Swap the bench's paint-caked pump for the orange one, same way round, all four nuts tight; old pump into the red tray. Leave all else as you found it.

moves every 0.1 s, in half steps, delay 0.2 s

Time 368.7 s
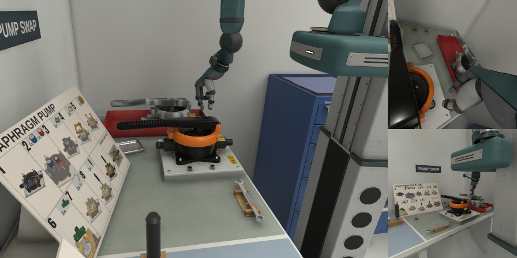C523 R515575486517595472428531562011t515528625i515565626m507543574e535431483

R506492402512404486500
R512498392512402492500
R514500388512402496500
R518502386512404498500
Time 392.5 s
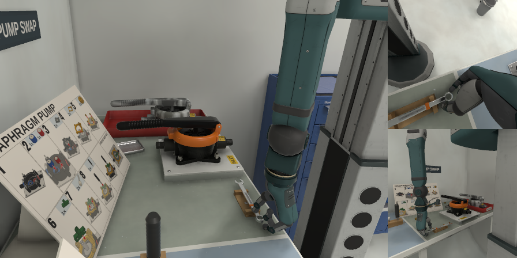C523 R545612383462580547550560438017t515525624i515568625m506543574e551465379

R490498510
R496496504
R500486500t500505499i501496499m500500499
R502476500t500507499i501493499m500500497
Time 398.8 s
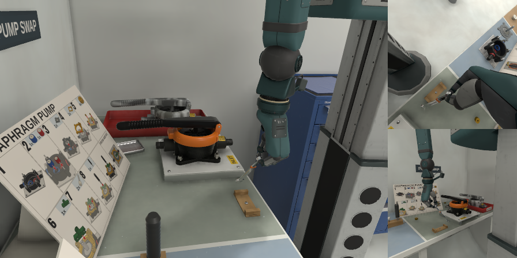C523 R543577395483580557522560423000t516541622i517552624m506545563e543430387

R492492592502462498500t503522490i503479489
R491510584500470500500t503524488i502476487
R491520554500484500500t504527486i503474485
R492522526
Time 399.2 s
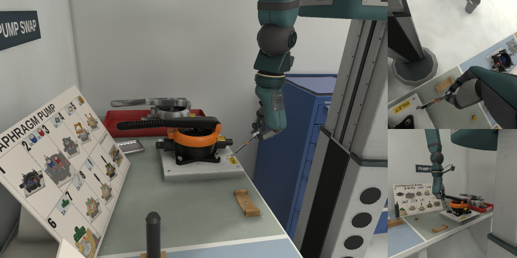C523 R542568409471580553539560430000t516542623i519552624m506545563e538420396

R496514508
hold
hold
hold
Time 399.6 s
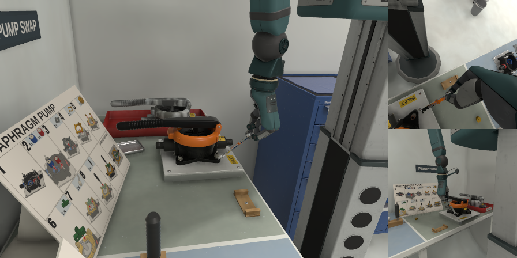C523 R540572417467580550543560433000t516543622i517551624m506545563e532425400

R504494512
R502490518502502498500
R484498514508502490500
R470510509512500484500
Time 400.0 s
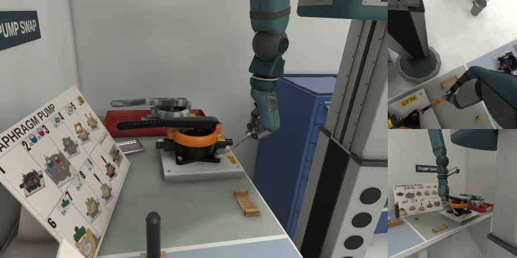C523 R541571418467580550543560433000t516543622i517551624m506545563e532425400

R470516509508500488500
R474518504504508496500
R438514489502548502500
R392510480502592508500
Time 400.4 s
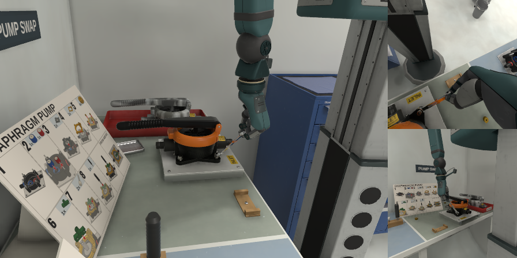C523 R536572420474579555548560436000t516543622i517551624m506545563e528426405

R360506496502616510500
R358504528502622510500
R373502562502622508500
R397500580502612506500
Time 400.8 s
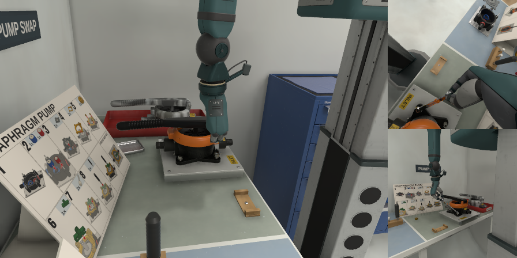C523 R515575419510578562497563422000t516543622i517552624m506545563e522429414

R443498553502568504500
R482496512500520502500
R496486484
R502476472500488504500
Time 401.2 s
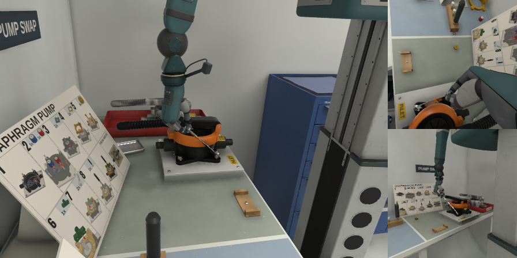C523 R499575431544577545450563441000t516543622i517552624m506545563e515432432

R545476445498452506500
R599484422498412506500
R635490428498392504500
R647496455500388502500
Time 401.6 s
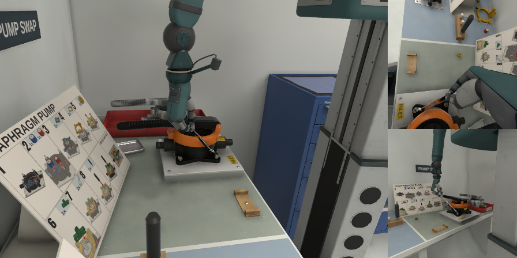C523 R504571422530579553463561430000t516543622i517552624m506545563e517428427

R650498495500386500500
R647502529502386500500
R635502558502388500500
R621500580502388500500
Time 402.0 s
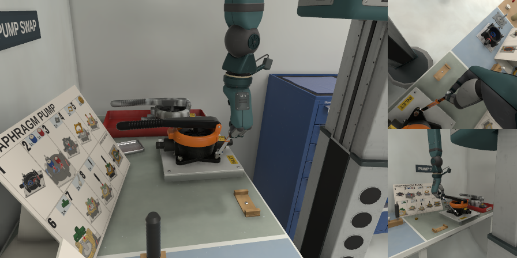C523 R531570416482580557524560424000t516543622i517552624m506545563e528422408

R594498596502394498500
R568500611502398498500
R537500581500430498500
R517500536500470500500
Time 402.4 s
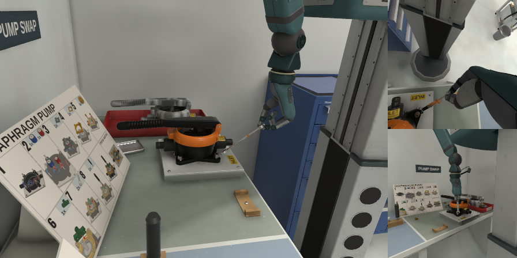C523 R551570429449580532567560457000t516543622i517552624m506545563e529429402

R504500504500494500500
hold
hold
hold
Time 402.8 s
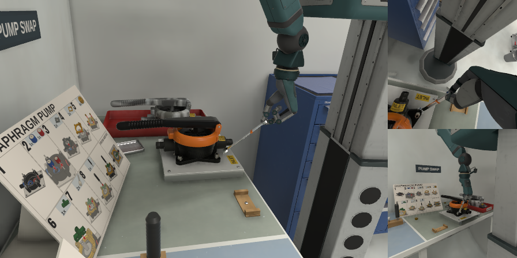C523 R556570439442580515577560480000t516543622i517552624m506545563e522436411

hold
R476496492506500492500
R456494491510500484500t505525487
R454498497506500486500
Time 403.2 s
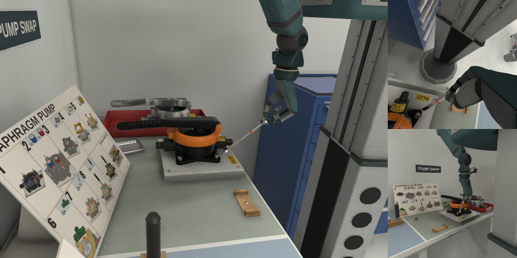C523 R556570439443580516578559480000t516543622i517552624m506545563e522436411

R470510493504508494500
R467516453506542502500
R450516411508578506500
R424516397508602510500
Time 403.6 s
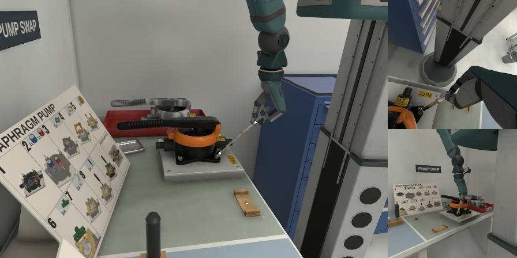C523 R548571437450584522581554478000t516544622i517552624m506545563e521429416

R401514416504612512500
R383510448502614512500
R374504480500614510500
R374502504502612506500
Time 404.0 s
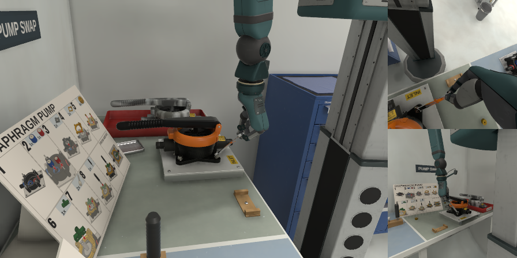C523 R535574421469580552551560438000t517543622i517552624m506545563e527427406

R377502530502614504500t504521490i504478488
R385504552504614502500t503517493i503482491
R401504570504610502500
R441500553502572502500t502512495i502487494m500500499
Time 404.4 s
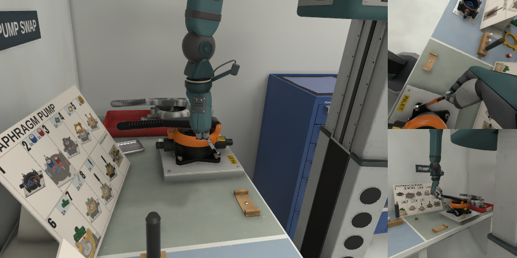C523 R508575422522578559480563425000t517543622i517552624m506545563e520429419

R478496518500526502500
R496488490i502486494
R498478474500492502500t502510497i502489496
R537474449498460506500
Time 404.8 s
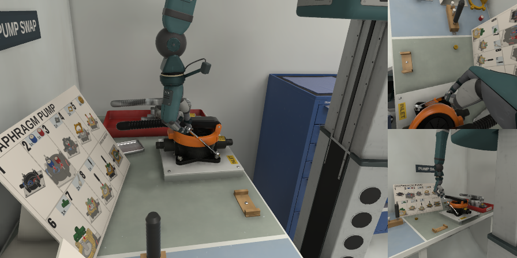C523 R498575430544577546451564441000t517542623i517552624m506545562e514432432

R591478424496420508500t502511496m500500501
R635486426496394508500t502515494i501487494
R651494451498386504500t502519492i502484492
R648498489500388500500t503522490i504481490
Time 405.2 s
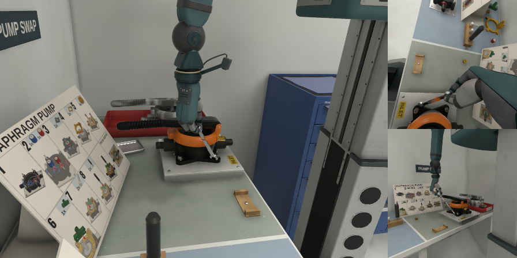C523 R505571421527579555467561428000t517541624i518551624m506545562e519426422

R640500526500388498500t503525488i504479489
R637502556500386500500t503528486i505476487
R623502576502388500500t503529485i505475486
R598500592502394498500t503528485i505475485
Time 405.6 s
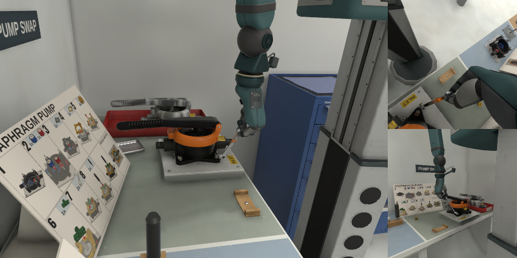C523 R534570417478580556529560425000t518541623i517551624m506545563e530422405

R568500605502400498500
R542500587500424498500
R521500546500460500500
hold
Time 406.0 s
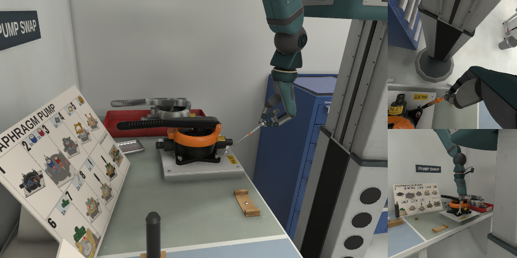C523 R554570436444580521575560472000t518542623i517551624m506545563e526432406

hold
hold
hold
R498500504
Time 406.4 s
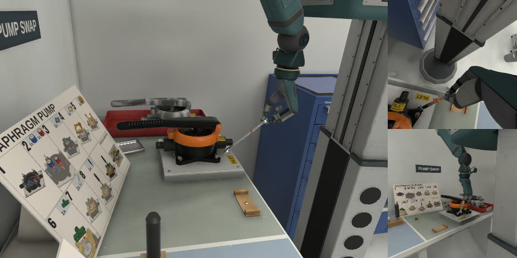C523 R556570439442580515577560480000t518543623i517551624m506545563e521436411

R498500502
R498500502
hold
hold
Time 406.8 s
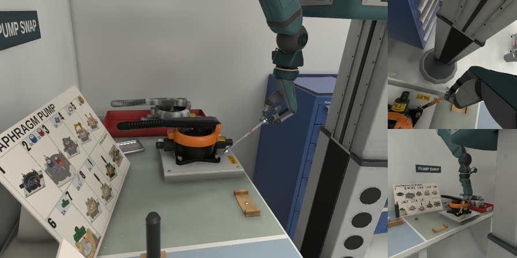C523 R555570439442580515577560480000t518543623i517551624m506545563e521436412

hold
hold
hold
Rt501527486
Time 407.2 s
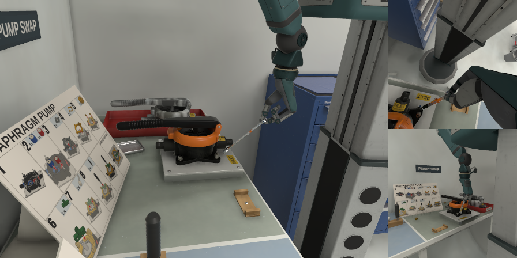C523 R555570440442580515577560480000t518543623i517551624m506545563e521436413

hold
hold
R474492496504492490500
R450490491508488482500
R454498495506490486500
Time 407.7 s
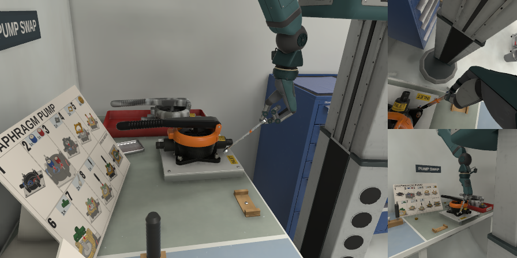C523 R555570440442580515577560480000t518543623i517551624m506545563e521436413

R472508492502502494500
R471516452506540502500
R452520413508576508500
R426520399506600510500
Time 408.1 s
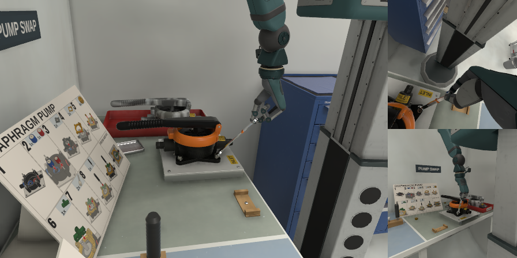C523 R548570439449584515583553486000t517543623i517551624m506545563e520428418

R402516414504612512500
R385512442502616512500
R376504474500616510500
R374504500502614506500
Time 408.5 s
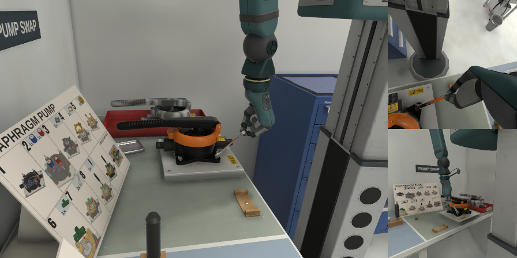C523 R535573422465580549556559442000t517543623i517551624m506545563e527426406

R376504526502614504500
R385504552502614502500
R399504572504612502500
R437500557502578502500
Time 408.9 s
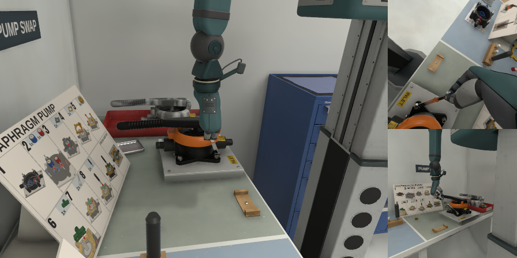C523 R512574421511578561493562422000t517543623i517551624m506545563e520429418

R476496522
R496488490500500502500
R494480478500494502500
R529476453498464506500
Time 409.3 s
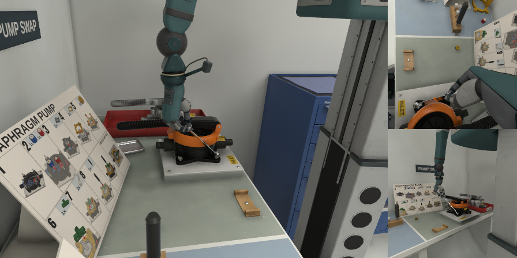C523 R499574431542577548453564439000t517543623i517551624m506545563e515432432

R587478428496422510500
R631484426496394508500
R647492449500388504500
R646500483502388500500
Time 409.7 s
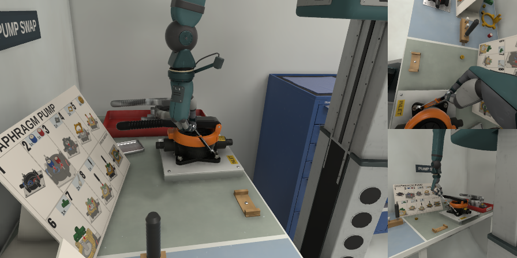C523 R505570422525579555469561427000t517543623i517551624m506545563e519425423

R640500520502388498500
R633500552502386498500
R621500574502388500500
R600502592502392500500
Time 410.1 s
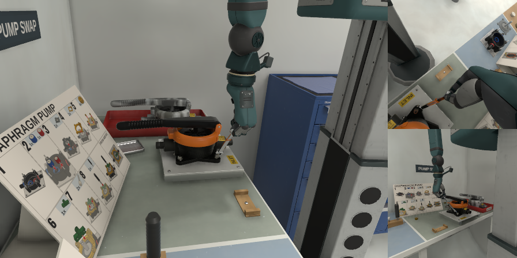C523 R533569417476580555531560426000t517543623i517551624m506545563e529422406

R576502605502398500500
R544500587502420498500
R521498550500456500500
R506498514500486500500
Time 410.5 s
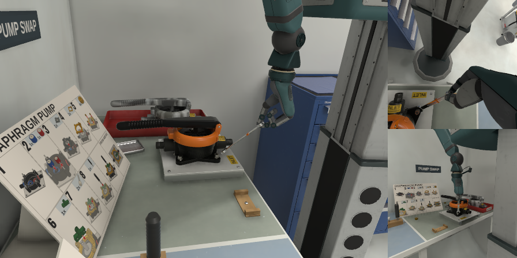C523 R552569434444580523573560469000t517543623i517551624m506545563e526431406

hold
R498500498
hold
hold
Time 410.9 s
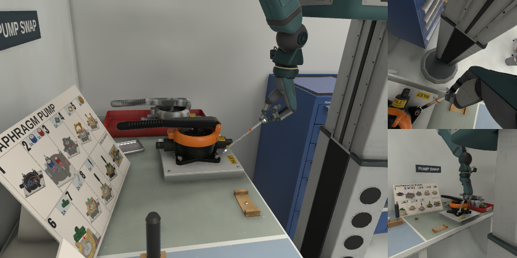C523 R555569439441580512578560484000t517543623i517551624m506545563e521435413

R476500492506500490500
R458500491508498482500
R458504495506498486500
R472512492504506494500
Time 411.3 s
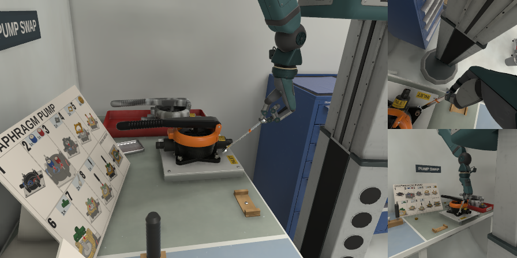C523 R553569439443581513580558485000t517543623i517551624m506545563e521433414

R469516457504540502500
R456518413508576508500
R432516399506600510500
R409514416502610512500
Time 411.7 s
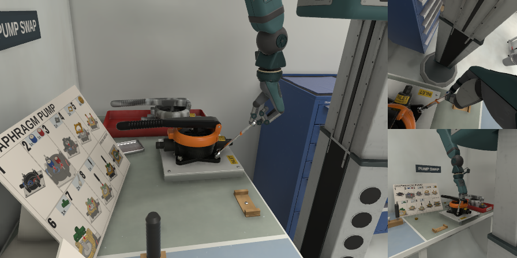C523 R546571436450584521581554479000t516543623i517552624m506545563e522429414

R385508446500614510500
R374504476500616508500
R374504500502614506500
R378502524502614504500
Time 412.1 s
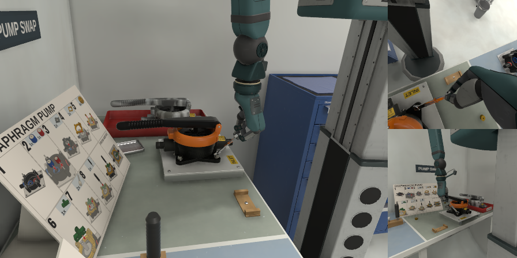C523 R530574419474580555541560432000t516543623i517552624m506545563e526427408

R385502550502614502500
R397502572502612502500
R435500557502578502500
R476496522500530502500
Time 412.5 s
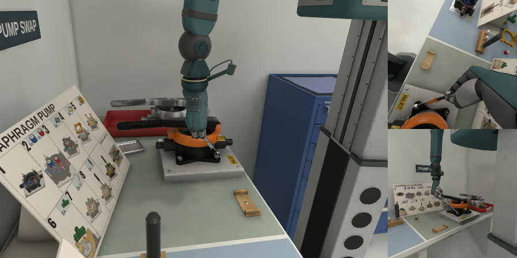C523 R506575424523578558477562425000t516543623i517552624m506545563e518430423

R494488490
R496478476500494502500
R529476453498464504500
R585478429496422508500
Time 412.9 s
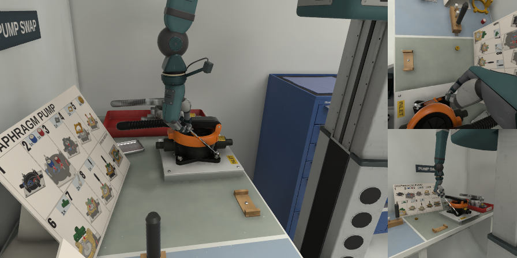C523 R499574430541578548453563438000t516543623i517552624m506545563e515431431

R629486424496394506500
R647494445500388504500
R648498485500386500500
R644502519502386498500
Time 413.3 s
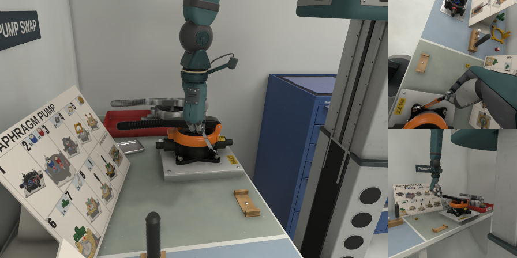C523 R511570418513580559483560422000t516543623i517552624m506545563e522424418

R635502550502386498500
R623502574502388500500
R602500592502392500500
R576502605502398500500
